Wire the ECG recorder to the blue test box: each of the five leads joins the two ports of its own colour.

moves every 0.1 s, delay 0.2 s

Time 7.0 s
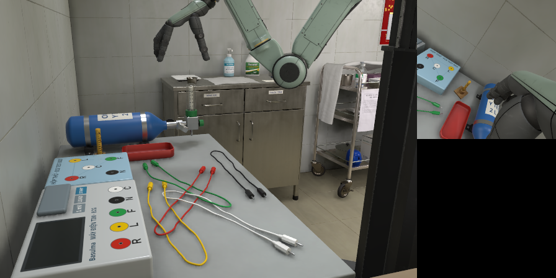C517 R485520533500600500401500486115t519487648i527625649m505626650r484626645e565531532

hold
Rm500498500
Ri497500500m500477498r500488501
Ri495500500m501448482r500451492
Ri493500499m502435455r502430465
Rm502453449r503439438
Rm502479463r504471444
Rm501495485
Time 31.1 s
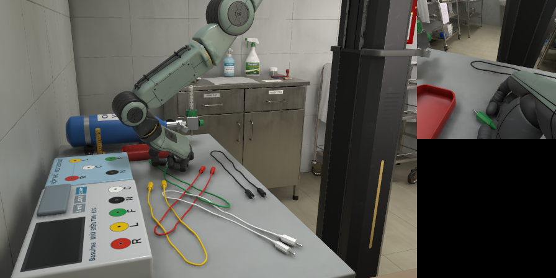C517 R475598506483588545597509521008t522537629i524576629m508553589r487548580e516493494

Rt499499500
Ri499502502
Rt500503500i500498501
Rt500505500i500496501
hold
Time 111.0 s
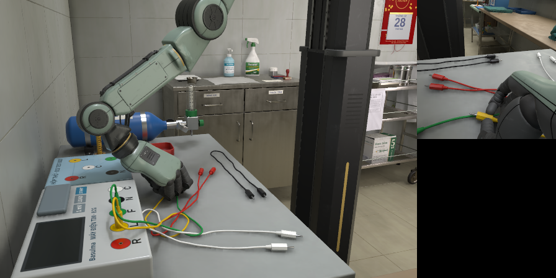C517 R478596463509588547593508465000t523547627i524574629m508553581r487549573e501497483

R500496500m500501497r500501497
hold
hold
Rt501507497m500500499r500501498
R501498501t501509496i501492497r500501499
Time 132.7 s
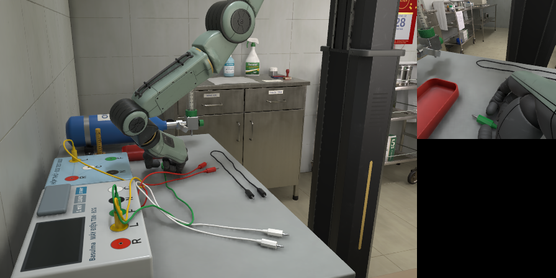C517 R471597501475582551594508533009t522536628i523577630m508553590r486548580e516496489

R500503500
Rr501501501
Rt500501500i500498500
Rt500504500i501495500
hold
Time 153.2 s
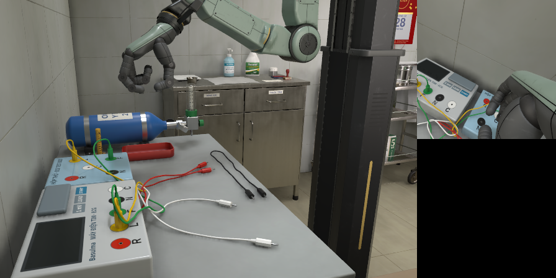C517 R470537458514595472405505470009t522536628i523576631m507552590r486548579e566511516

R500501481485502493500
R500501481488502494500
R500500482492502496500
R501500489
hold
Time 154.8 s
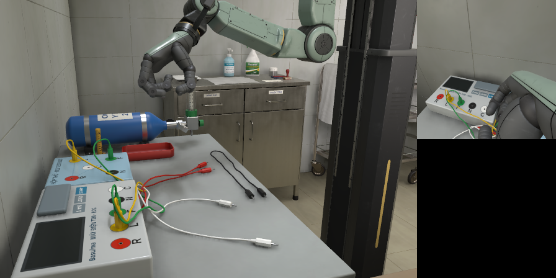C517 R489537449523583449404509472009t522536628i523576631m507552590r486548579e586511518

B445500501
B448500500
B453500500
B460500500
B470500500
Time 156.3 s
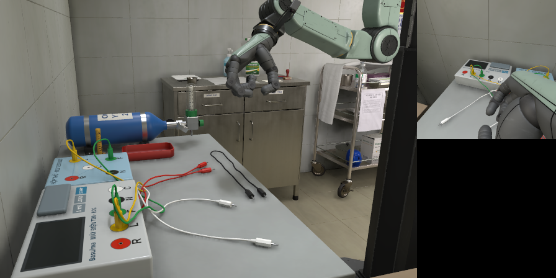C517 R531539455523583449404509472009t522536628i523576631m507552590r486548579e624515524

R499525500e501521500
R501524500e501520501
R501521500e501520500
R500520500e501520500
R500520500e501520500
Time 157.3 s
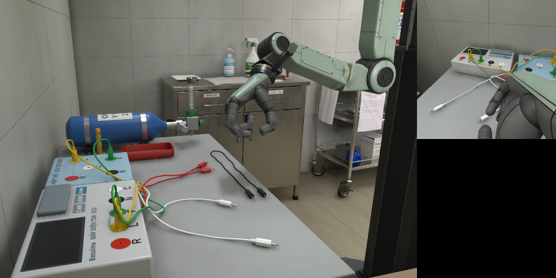C517 R531564455523583449404509472009t522536628i523576631m507552590r486548579e625537524

R500519500e500520500
R500518500e500520500
R500520500e500520500
R500520500e500520500
R500520500e501520500
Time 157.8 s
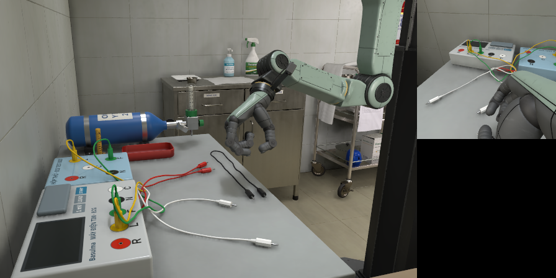C517 R531574455523583449404509472009t522536628i523576631m507552590r486548579e625548524

R500520500e500520500
R500519500e500520500
R500517500e500520500
R500514500e499520500
R500509500e499515500
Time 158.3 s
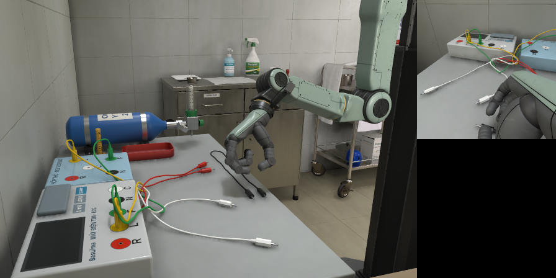C517 R531586455523583449404509472009t522536628i523576631m507552590r486548579e625559524

hold
R500501500
hold
hold
hold
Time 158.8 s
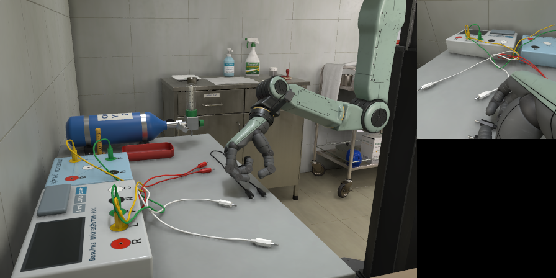C517 R531589455523583449404509472009t522536628i523576631m507552590r486548579e624563524

R493506499500501500500
R488512497500502500500
R490515498500502500500
R497515499
R499511500
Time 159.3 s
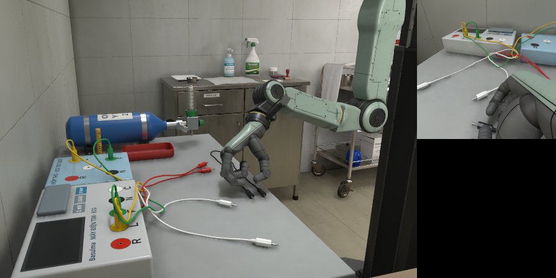C517 R527593454522583448404509474009t522536628i523576631m507552590r486548579e622563523

R499507500
R496503499
R493501498
R492501498
R492500498
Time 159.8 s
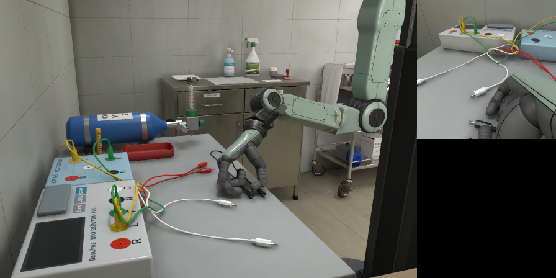C517 R525597453522583448404509474009t522536628i523576631m507552590r486548579e621563523

R493501498
R494504498
R497505499
R499505500
Rt500500501
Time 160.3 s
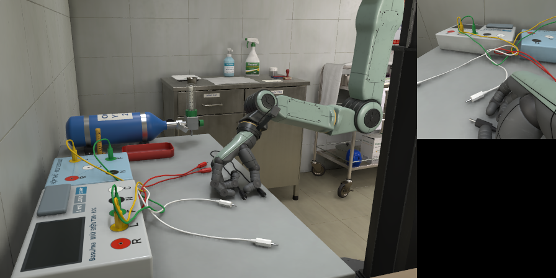C517 R522597453521583448404509474009t522536628i523576631m507552590r486548579e618563522

hold
Rr501501501
Rr501501502
Ri500498500r500501501
Ri501495500r500500501
hold
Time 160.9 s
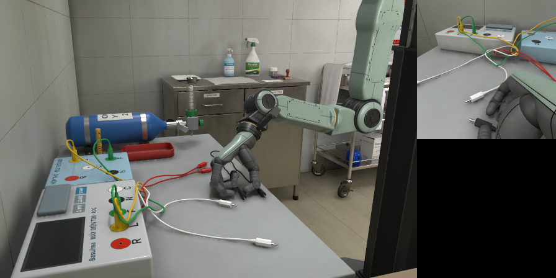C517 R522598453521583449404508474009t522536629i523576631m507552590r487548579e618563522

Ri501495500
Ri500495500
Ri500495500
Ri500495500
Ri501495500
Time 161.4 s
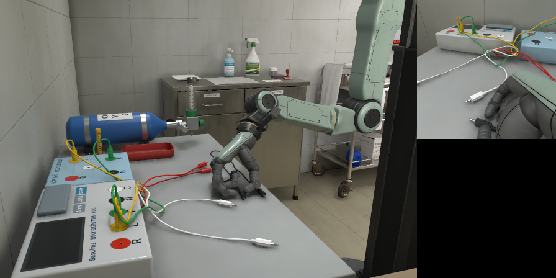C517 R522598453521584449404508474005t523536629i524569631m507552589r487548579e618563522

Rt500502499i500499499
Rt500505498i501498498m500501499r500501499
Rm501500497r500501497
Rt500504499i500497499m501500496
R501503500t500504499i500496498m500500496r500500497
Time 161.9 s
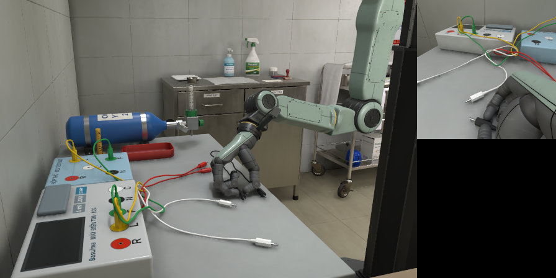C517 R522598453520584449404508474001t523538628i525565630m508552589r487548579e618563522

R502500500t500505499i500495498m500500496r500500497
R502496500t500506498i501494497m500500496r500500497
R501488500t500507498i501493497m500500496r500501497
R500484500m500500496r500501497
R500489500t500505499i501494498m500500497r500501497
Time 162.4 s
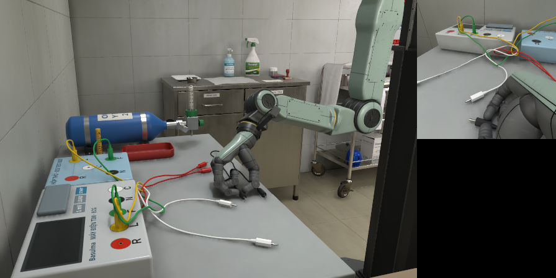C517 R522596453521583449404509474001t522539628i525565631m508552582r486549574e618563522

Rm500501497r500501497
Ri501495497r500501497
Rt501505498r500501498
R499498500
R498488499
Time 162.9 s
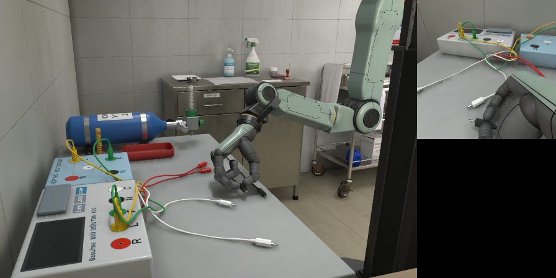C517 R522592453521583448404509474001t522539629i525565632m508553578r486551569e617563522

R497477497501499501500
R492468493507497505500
R487463489512496508500i501494496m500500499
R483465487514496509500t501507497i502493496r500501499
R482472486515495510500i502492495
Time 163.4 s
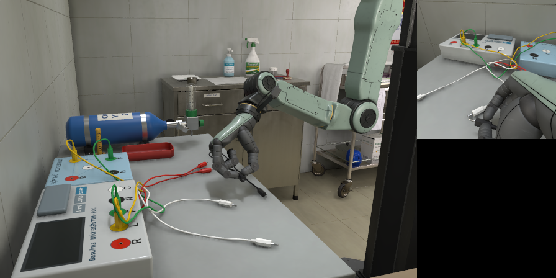C517 R519581451518587455404505472001t522539629i525565632m508553577r486551569e609562518

R481478485515495510500t501509496i502491495m500501499
R481482484514495510500t501508497i501492495
R481486484514495510500t500505498i500495497
R481489484515495510500
R481491484515495510500
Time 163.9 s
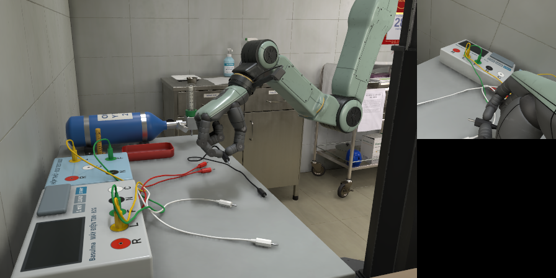C517 R508568444504598482407497464001t523539629i525565632m508554576r486552568e594558506

R482493485514495511500m500499501
R482494485514495511500i502494496
R482495485514495510500t501507497i502493495
R482496484514495510500i501492495m500500499
R482498484514495511500t501508496
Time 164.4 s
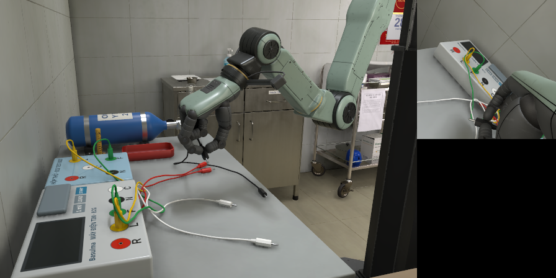C517 R497564436485598510412491453001t522539629i525565631m508554577r486552568e587553494

R481498485514495511500t501509496i501491495
R481499485514495510500t501510495i502490494
R481500485514495510500
R481501485514495511500
R480501484514495511500
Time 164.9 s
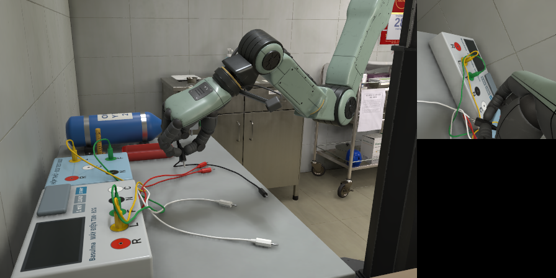C517 R485563429466588534419490442001t522539629i525565631m508554576r486552568e583547485

R479501484514495511500
R478502484514494510500
R477502485514494510500
R474502485514495510500
R472504485513495510500
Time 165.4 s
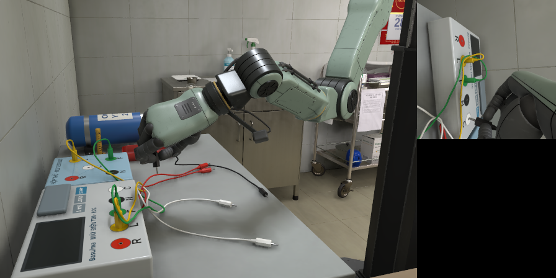C517 R472562421446567552427493432001t522539629i525565631m508554576r486552568e579541476

R473507487511495509500
R476512491509496507500
R484516495506497505500
R492517498503498503500
R498512499
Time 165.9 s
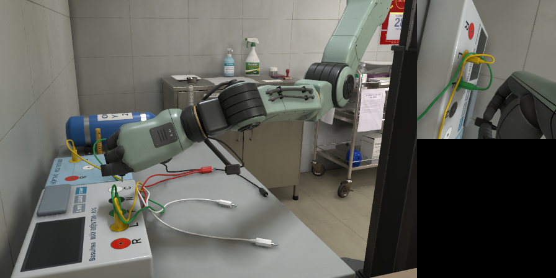C517 R458565414433544560433498426001t522539629i525565631m508554576r486552568e572531468

Rt501510496i502491495
Rt501511496i502490495
R500501501500499500500t500508497i501493496r500500499
Rt500506498i501494497
Rr500499500
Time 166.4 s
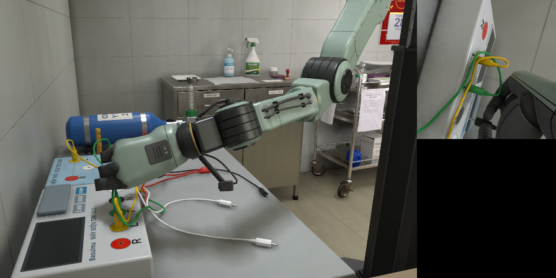C517 R457569414432542560434498425001t522539629i525565632m508554576r486552568e572530467

Rm500500501
R499506501
R499511501
R499510501t500507497i501493496
R499507500i501492496
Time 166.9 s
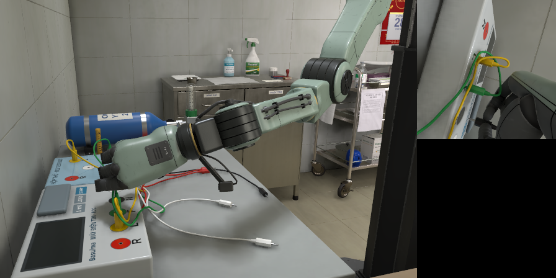C517 R457571414431542559434498425001t522539629i525565632m508554576r486551567e571530467

R501505500t501509496i502491495r500501500
R503502501m500500499
R504502501t501510495i502489494
R503503500t501511495i502489493
hold
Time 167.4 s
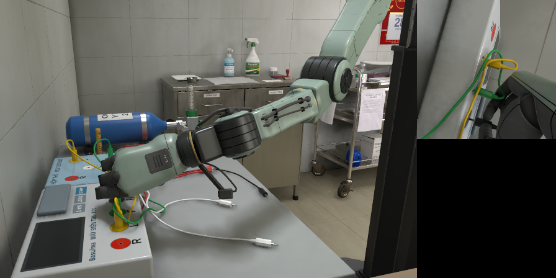C517 R457573414431542559434498425001t522540629i525565632m508554576r486552567e572530467

hold
R500502501i501488493
R499502502
R499502502
hold
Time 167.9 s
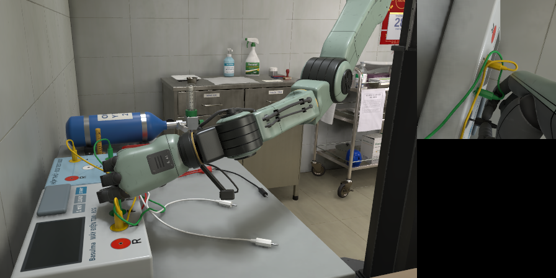C517 R457573414431542559434498425000t522540629i527565632m508554576r486552567e572530467

R500503501
R500504501
hold
hold
R500503503
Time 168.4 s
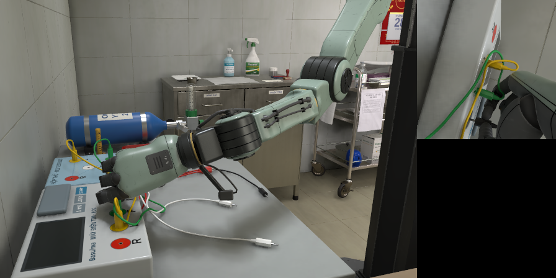C517 R457573414431542559434498425000t522540629i527565632m508554576r486552567e571529467

R500503504
R500504504
R501505503
hold
hold
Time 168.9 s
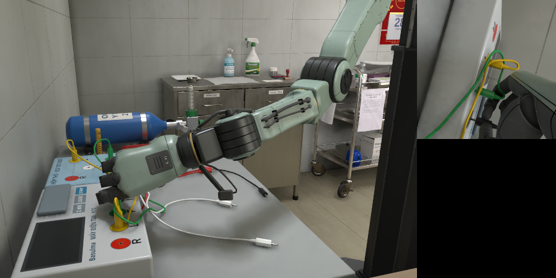C517 R457573414431542559434498425000t522540629i527565633m508554576r486552567e571530467

hold
hold
hold
hold
hold
R500502503t503517491i501482488m500500501r500499501
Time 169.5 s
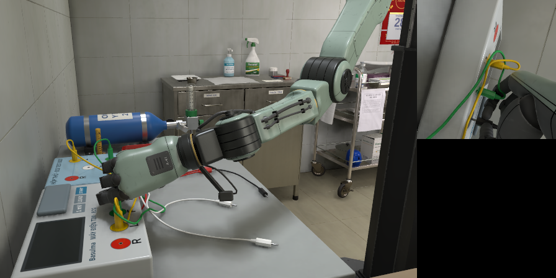C517 R457574414431542559434498425000t521541629i527566633m508554576r486552567e571530467

R500501503t505525485i503475481
R500503503t505527484i504473479
R500505503
R500507503500500499500r500501499
R501509503m500500499
R501510503500500499500
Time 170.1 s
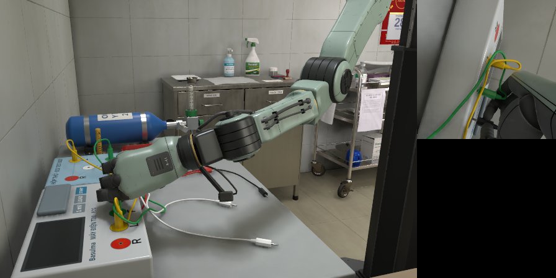C517 R457574414431542559434498425000t520541629i525566633m508554577r486551568e571529467

R501510503
R502512504
R502513504
R502515504
R502517504
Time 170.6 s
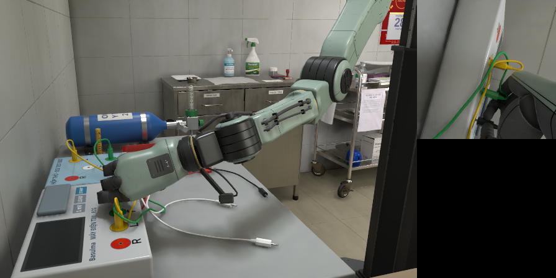C517 R457576414431543558434497425000t519541629i524566633m508554576r486552567e571529467

hold
hold
hold
hold
hold
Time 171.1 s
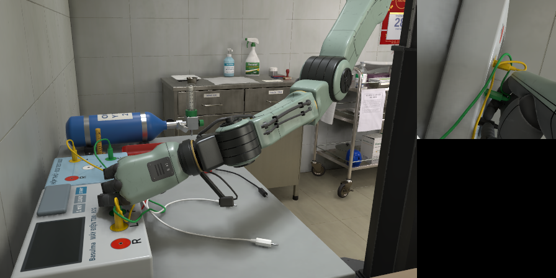C517 R457577414431543558434497425000t519542629i524566633m508554576r486552567e571529467

R500506503t507525485i507473479
R499500502t506521488i505476483m500501499r500500499
R499498502t505517491i504480487
R499496502t504513494i503484490
Rt503510495i502487492
Rt502509496i501489493
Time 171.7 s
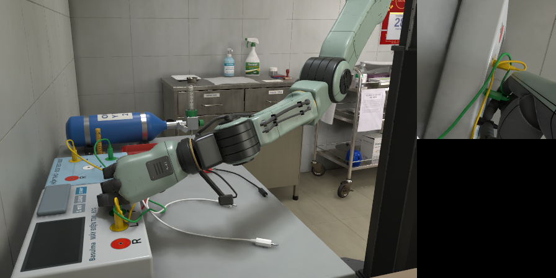C517 R457577414432544559434498425000t520541629i525566633m508554575r486552567e571530467

Rt502508497i501490494
Rt502507497m500500501r500500501
Ri502491495
Rt501504498i501496496m500499504r500499503
Rt501499498i500505497m500499507r500497507
Rt501496500i499510498m500498510r500498508
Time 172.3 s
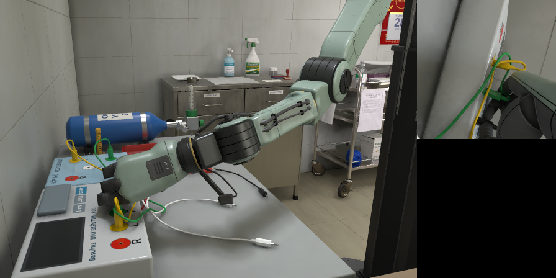C517 R457576415432543559434498425000t521541630i525566633m508554576r486552568e571530467

Rt501495500i499511499m500500508r500499507
Ri499509500m500500507r500499506
Rt500498500m500500505
Ri499500500r500499503
R500499500i500498500
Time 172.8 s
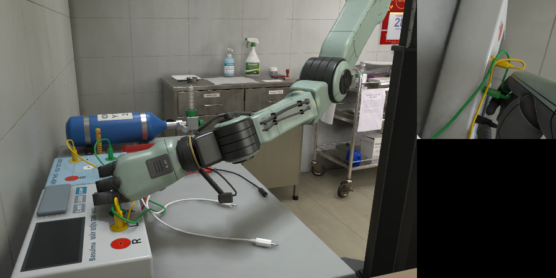C517 R457576415432543559434498425010t523536629i523578630m508553589r486548579e571530468

R500495500
R500489500
R500477500
R500468500
R501477501
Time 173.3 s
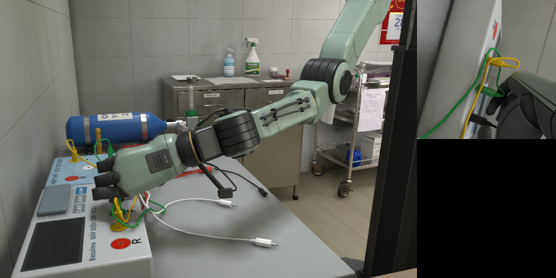C517 R457570415432543559434498425010t522536629i523577630m508552590r486548580e572531468

hold
R500500500500500500500
hold
hold
R505490497
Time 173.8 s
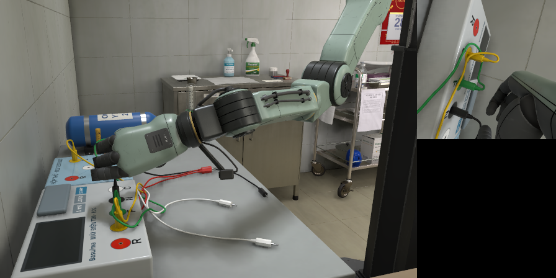C517 R457565415432543559434498425010t522536629i523577630m508552590r486548580e573532469

R511480495499501499500
R519474497495502496500
R527474501491503494500
R533483508489504493500
R536492514488505491500
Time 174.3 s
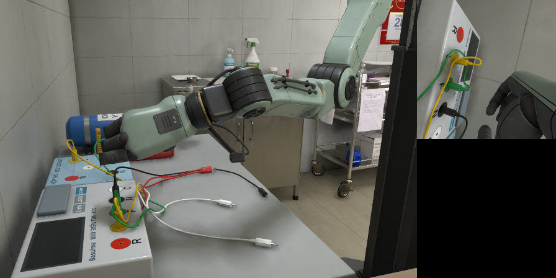C517 R465555413435551556433496426010t522536629i523577630m508552590r486548580e576535470

R535497518487505490500
R533498519486506490500
R531499521486507490500
R529499521486506490500
R527499521486506489500
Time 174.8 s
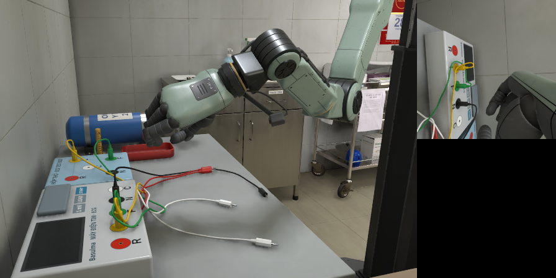C517 R485553422451574545425490435010t522536629i523577630m508552590r486548580e585545479

R526500520486506489500
R525501520486506489500
R524502520486506489500
R524503520486506489500
R524504520486506489500
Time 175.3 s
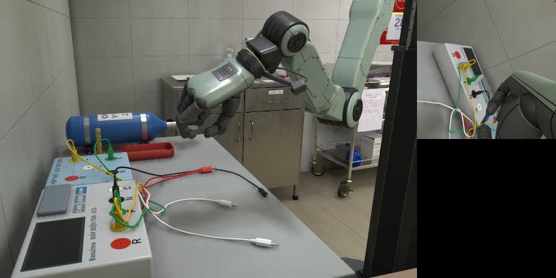C517 R500554432470592525417488445010t522536629i523577630m508552590r486548580e589551489

R524505520486506489500
R524506520486506489500
R524508520486506489500
R524510520486506489500
R523512520485505490500
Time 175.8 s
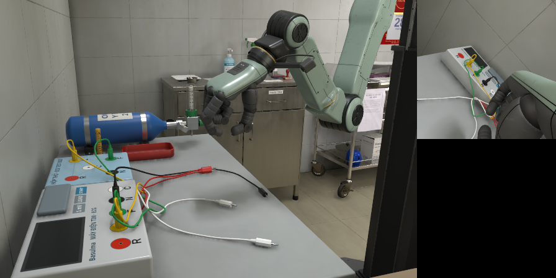C517 R515557441490600501410491457010t522536629i523577630m508552590r486548580e596557501

R523515520485505490500
R523519519486506489500
R523523518486505489500
R522528517486505490500
R520533517486505490500
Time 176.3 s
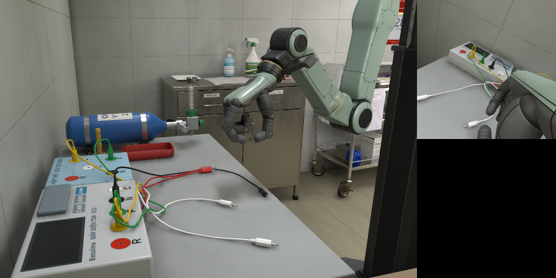C517 R529566451508596473405499468010t522536629i523577630m508552590r486548580e611562517

R518540515486505490500
R516544513487505491500
R511539509491504494500
R506531505495502496500
R502517502498501498500
